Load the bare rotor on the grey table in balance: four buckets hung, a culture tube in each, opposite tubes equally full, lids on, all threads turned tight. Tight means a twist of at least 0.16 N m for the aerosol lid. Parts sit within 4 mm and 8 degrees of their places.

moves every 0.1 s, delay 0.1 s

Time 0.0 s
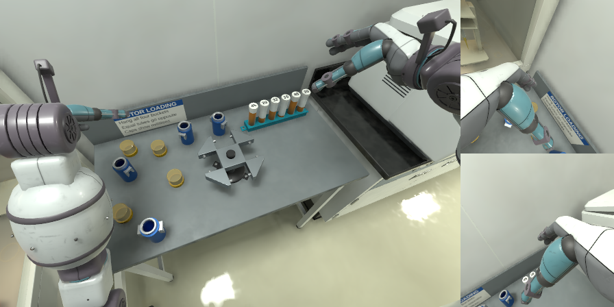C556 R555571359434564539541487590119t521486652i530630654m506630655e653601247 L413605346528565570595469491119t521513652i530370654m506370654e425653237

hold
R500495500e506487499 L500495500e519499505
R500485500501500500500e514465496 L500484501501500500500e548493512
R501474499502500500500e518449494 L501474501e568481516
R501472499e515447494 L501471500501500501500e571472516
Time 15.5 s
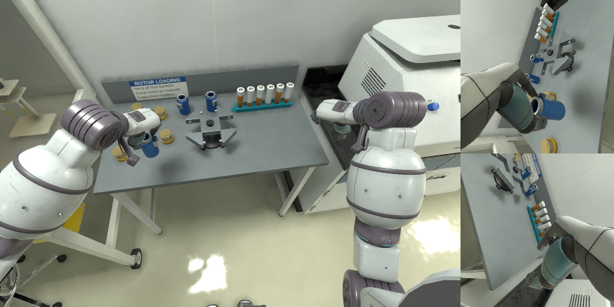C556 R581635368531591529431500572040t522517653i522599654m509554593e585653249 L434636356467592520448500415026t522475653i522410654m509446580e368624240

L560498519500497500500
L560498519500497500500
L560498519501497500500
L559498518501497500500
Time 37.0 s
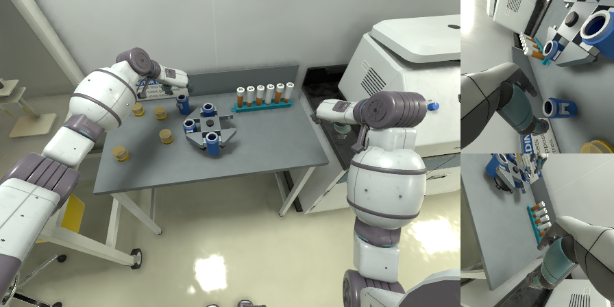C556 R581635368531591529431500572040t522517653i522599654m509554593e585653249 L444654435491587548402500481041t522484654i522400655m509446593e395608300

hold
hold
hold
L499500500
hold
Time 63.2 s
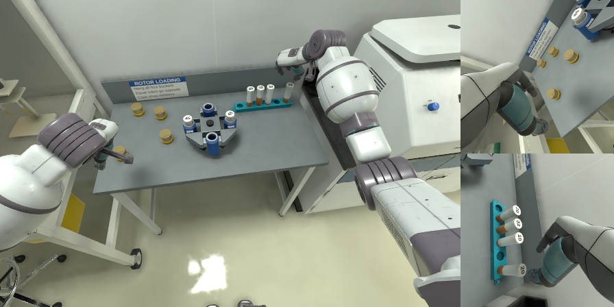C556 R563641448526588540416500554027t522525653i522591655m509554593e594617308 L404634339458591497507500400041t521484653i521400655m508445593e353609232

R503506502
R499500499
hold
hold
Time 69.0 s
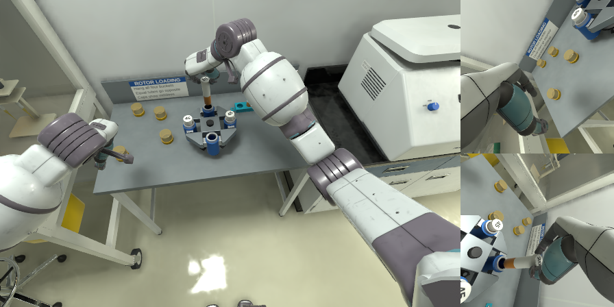C556 R475624413502588548400499507015t521533653i523581655m509555579e568620313 L404635339458591497507500400041t521484653i521400655m508445593e353609232

R501521500
R500525500
R500526500
R499526500
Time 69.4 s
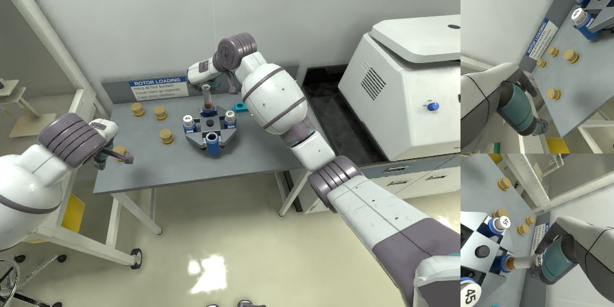C556 R476633413501588548400498507015t521533653i523581655m509555579e569624309 L404635339458591497507500400041t521484653i521400655m508445593e353609232

R500525500
R500522500
R500518500
R500516500
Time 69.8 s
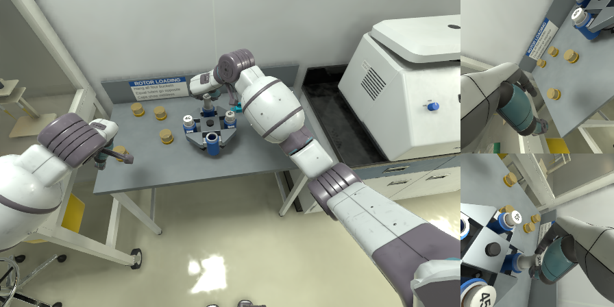C556 R476644413501588548400498507015t521533653i523581655m509555579e569627306 L404635339458591497507500400041t521484653i521400655m508445593e353609232

R500515500t503516497m500501499
R500510500
hold
hold
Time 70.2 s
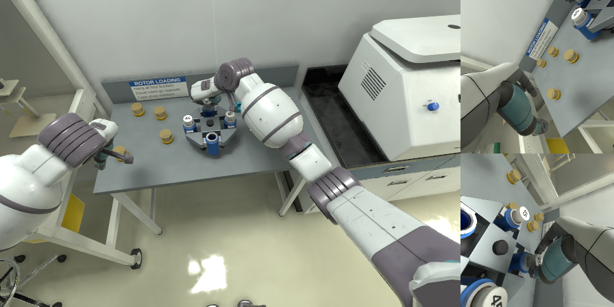C556 R476650413501588548400498507015t522533653i523581655m509556579e569628305 L404635339458591497507500400041t521484653i521400655m508445593e353609232

hold
Rt502512497i501488497
Rt501504499i501496499
Rt500499500i500501500
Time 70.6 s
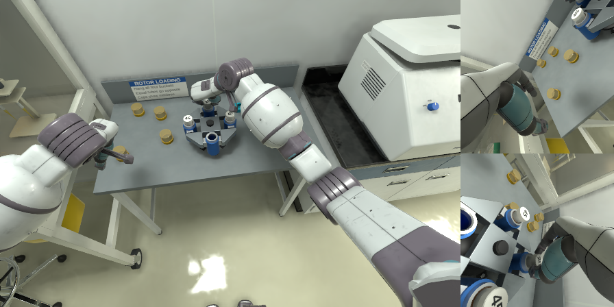C556 R476650413501587548400498507015t521533653i523581655m509556579e569628305 L404635339458591497507500400041t521484653i521400655m508445593e353609232

hold
Rt500499500
Ri500501500
R500497500t501497500i500503500
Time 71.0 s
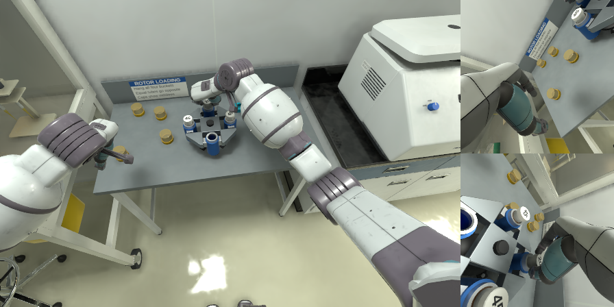C556 R476650413501588548400498507018t521531653i523583655m509556579e569628304 L404635339458591497507500400041t521484653i521400655m508445593e353609232

R501492500t501494500i499507500m500499504
R503482503500503500500t500495500m500498509
R509475506500508500500t499500500i500501500m500498509
R522478515500514500500t500499500i500502500m500499508e500497503
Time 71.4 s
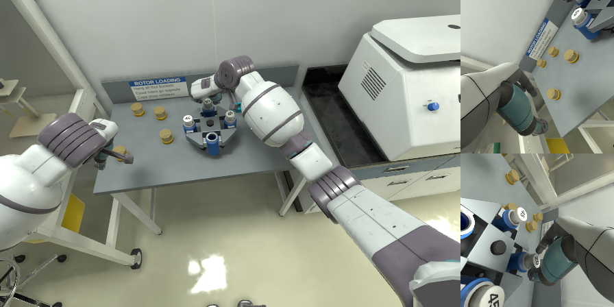C556 R476646413502588548400498508025t522526653i522589655m509555583e569628305 L404635339458591497507500400041t521484653i521400655m508445593e353609232

R536487524500518499500m500500505e502498502
R543495530500519499500t500498500i499502500m500501504
R546498532500519499500
R547500532500518499500
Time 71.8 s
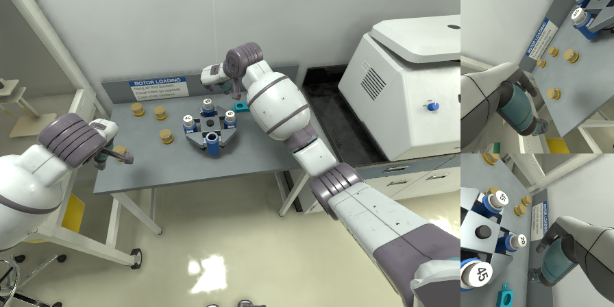C556 R492640424516588545406499535027t521525653i522591655m509554592e571626307 L404635339458591497507500400041t521484653i521400655m508445593e353609232

R546500531500518499500
R546503531500519499500
R543507530501520499500
R534512524501518499500
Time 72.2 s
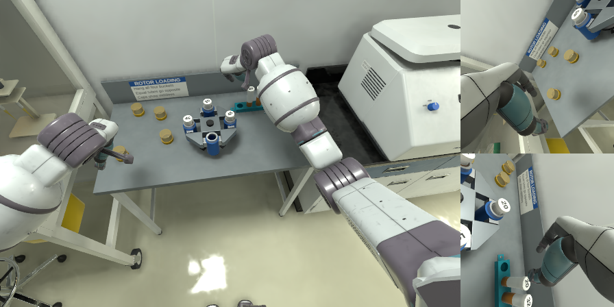C556 R510640436526588540417500556027t521525653i522591655m509555592e572623309 L404635339458591497507500400041t521484653i521400655m508445593e353609232

R523515516501514499500
R511511508500508499500
R503504503
hold
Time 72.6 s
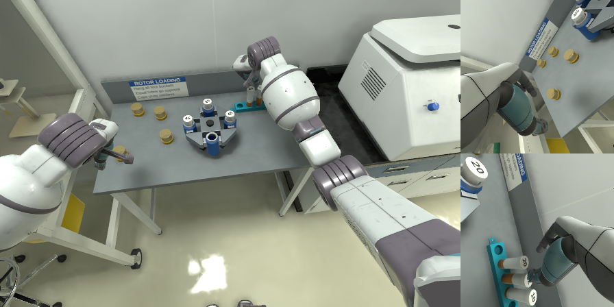C556 R521645443534588533430500571027t521525653i522591655m509555592e571623310 L404635338458591497507500400041t521484653i521400655m508445593e353609231

R500501499501500500500
hold
hold
R500512501
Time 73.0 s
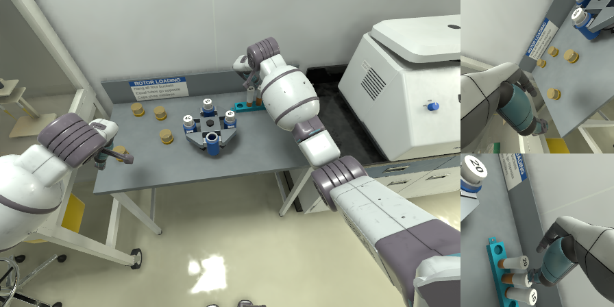C556 R521645443534588534430500572027t521525653i522591655m509555592e571623310 L404635339458591497507500400041t521484653i521400655m508445593e353609232

R501525501t500502500i500497500
R501530500t500505500i501494500
R500521501t500505500i501494500
R499512500t500504500i501494500
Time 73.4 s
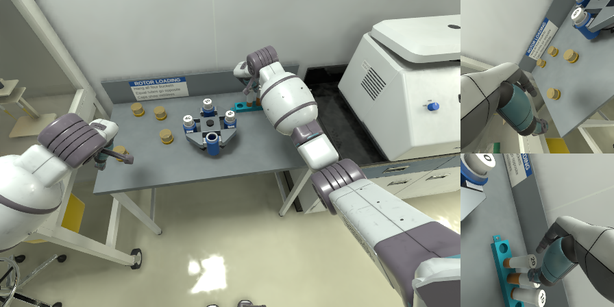C556 R521653443535588534430500572024t522527653i522588655m509555592e570625308 L404635338458591497507500400041t521484653i521400655m508445593e353609232

Rt500504500i501494500
Rt500504500i501495500
Rt499500500i500499500
R501501500t500506499i500493498m500500499
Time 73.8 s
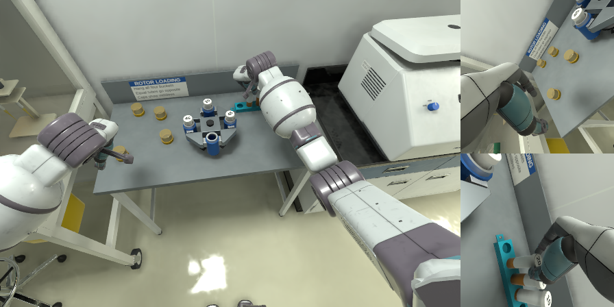C556 R521656443534588534430500572017t522531653i523582655m509555592e570625308 L404635339458591497507500400041t521484653i521400655m508445593e353609232

Rt501512497i501487496m500499496
Rt502517496i502484496
Rt502516496m500500496
R500497500t502517496i503484496m500500496
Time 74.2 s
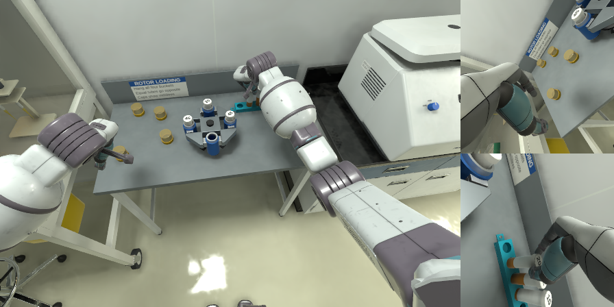C556 R521657443534588534430500572015t521532653i523581655m509554589e570625308 L404635339458591497507500400041t521484653i521400655m508445593e353609232

R500483500m500500496
R500466500500499500500m500500496
R500450500500497500500
R499444496500494500500t502516496m500500496
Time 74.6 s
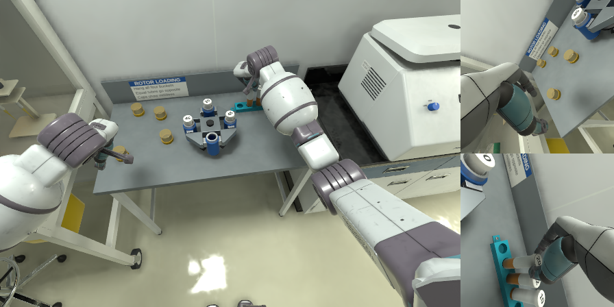C556 R521649443534587534430499571015t521532653i524581655m509554584e571624309 L404635339458591497507500400041t521484653i521400655m508445593e353609232

R494440489500491500500
R489445479499490500500m500501497
R481457465499489500500
R474471453499489500500
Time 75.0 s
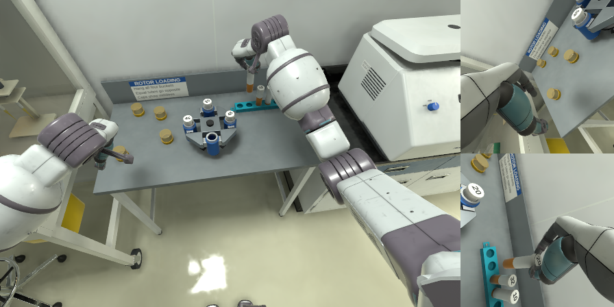C556 R518626439530587539422499563015t521532653i524581655m509555580e575618313 L404635339458591497507500400041t521484653i521400655m508445593e353609232

R470487446499490500500
R469494445499491500500e499519482
R468501444499492500500
R467501443499492500500
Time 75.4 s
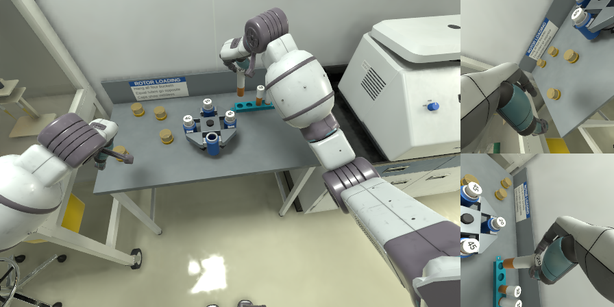C556 R507617418524587543414499550015t521532653i524581655m509555580e577624308 L404635339458591497507500400041t521484653i521400655m508445593e353609232

R467501443499492500500
R468501443499492500500
R468504443499491500500
R469506446499491500500
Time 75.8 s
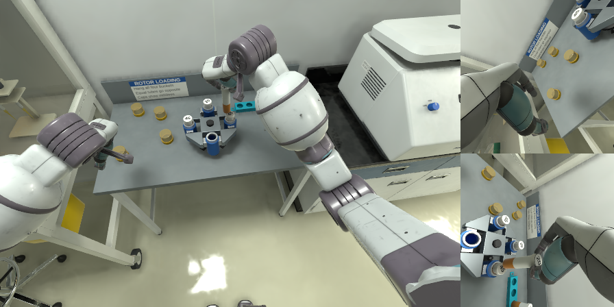C556 R493617393519587545408499540015t521532653i524581655m509555580e576631300 L404634339458591497507500400041t521484653i521400655m508445593e353609232

R474514455498492500500
R481519467498493500500
R490514483
R497506494
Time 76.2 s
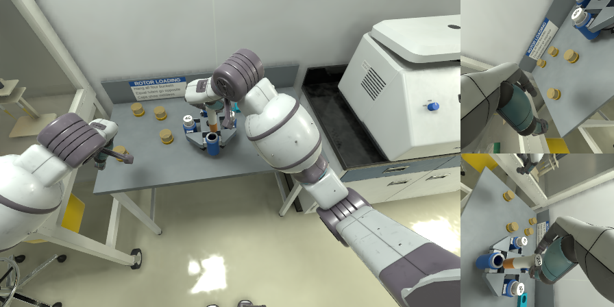C556 R482622375514587547404500529015t521532653i524581655m509555580e576636293 L404635339458591497507500400041t521484653i521400655m508445593e353609232

hold
hold
R501508500501500502500e501506490
R501516499502500503500
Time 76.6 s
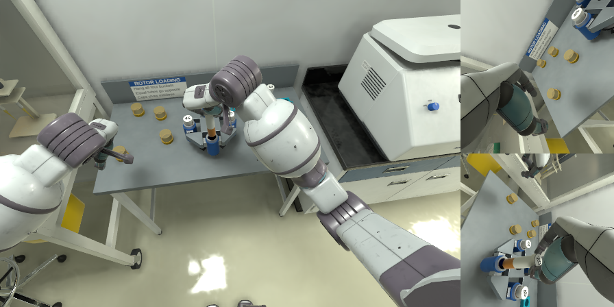C556 R481624373513588546404500528015t521532653i524581655m509555580e576637291 L404635339458591497507500400041t521484653i521400655m508445593e353609232

R502525499t503516496i501484495m500500499
R501527500
R500531500
R499531500
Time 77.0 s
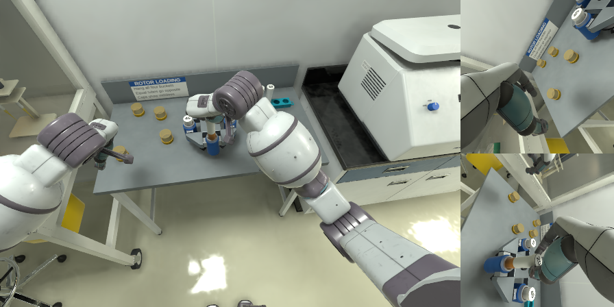C556 R482633373511587547404497528015t522532653i523580655m509555579e578641285 L404634339458591497507500400041t521484653i521400655m508445593e353609232

R499528500
R500524500
R500521499
R500518500
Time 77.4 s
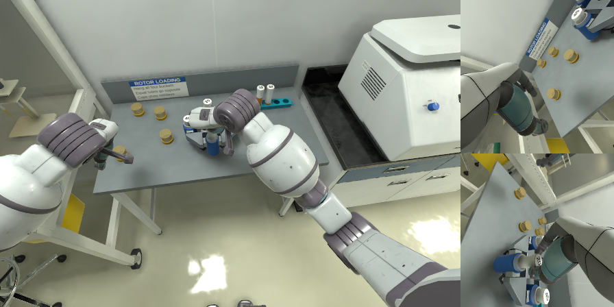C556 R482645373511587547404497528015t522532653i523580655m509555579e580643279 L404635339458591497507500400041t521484653i521400655m508445593e353609232

R500511500
R500504500
hold
hold
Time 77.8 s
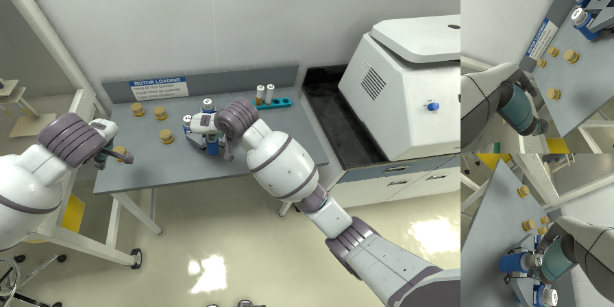C556 R482649373511587548404497528015t522532653i523580655m509555579e581644277 L404635339458591497507500400041t521484653i521400655m508445593e353609232

Lt500501500i500499500
Lt500506501i502493501m499500510
Lt500515501i505482501m498489535
Lt500522500i507476499m499455555
